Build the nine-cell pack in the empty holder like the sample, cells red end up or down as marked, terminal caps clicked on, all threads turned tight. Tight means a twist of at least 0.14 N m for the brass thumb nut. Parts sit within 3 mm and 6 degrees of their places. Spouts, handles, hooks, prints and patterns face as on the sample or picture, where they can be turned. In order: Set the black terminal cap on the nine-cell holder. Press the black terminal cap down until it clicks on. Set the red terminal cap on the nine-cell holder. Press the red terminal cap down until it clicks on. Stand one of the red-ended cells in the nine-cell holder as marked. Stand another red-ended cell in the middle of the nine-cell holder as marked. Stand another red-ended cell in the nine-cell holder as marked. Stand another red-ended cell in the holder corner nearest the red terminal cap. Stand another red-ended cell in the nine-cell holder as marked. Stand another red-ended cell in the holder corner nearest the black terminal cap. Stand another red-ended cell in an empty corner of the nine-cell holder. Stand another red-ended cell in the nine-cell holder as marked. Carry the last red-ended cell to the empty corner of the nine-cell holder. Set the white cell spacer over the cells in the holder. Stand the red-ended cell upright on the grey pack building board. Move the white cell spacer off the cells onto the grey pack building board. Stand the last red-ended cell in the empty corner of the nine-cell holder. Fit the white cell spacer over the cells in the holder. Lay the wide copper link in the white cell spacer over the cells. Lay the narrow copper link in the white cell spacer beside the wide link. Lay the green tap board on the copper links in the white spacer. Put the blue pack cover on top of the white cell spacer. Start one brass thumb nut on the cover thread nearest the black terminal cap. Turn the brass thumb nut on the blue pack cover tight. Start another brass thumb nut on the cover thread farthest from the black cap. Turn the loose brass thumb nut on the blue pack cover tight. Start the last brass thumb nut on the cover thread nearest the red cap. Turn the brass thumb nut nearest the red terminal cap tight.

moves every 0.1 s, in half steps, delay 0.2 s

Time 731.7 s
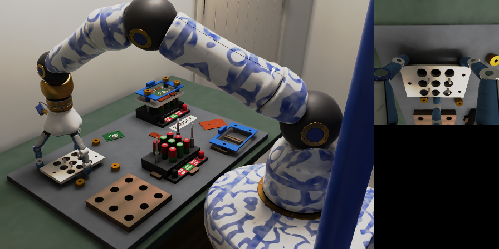C529 R426646467500600500593500537116t500431647i551529647m438536646e485547425

hold
Rt500506500i494497500m508496502
Rt500512501i488493500m516491503
Rt500517501i482490499m522488503
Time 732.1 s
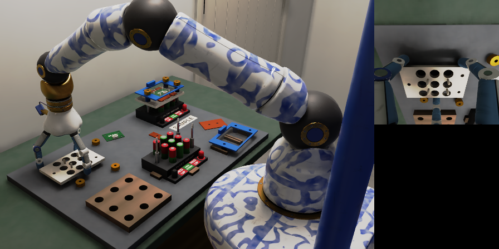C529 R426646467500600500593500537115t500432647i549528647m437536646e485547425

R500500500m521489502
Rt500509500
hold
hold
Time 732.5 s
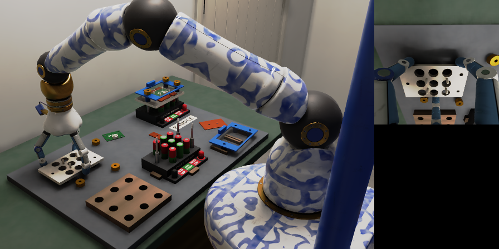C529 R426646467500600500593500537103t500442648i547523647m440533647e485547425

hold
Ri483495498
hold
R500494500
R500486500i483496498
R506470501
R517454503m521491501
R548442507
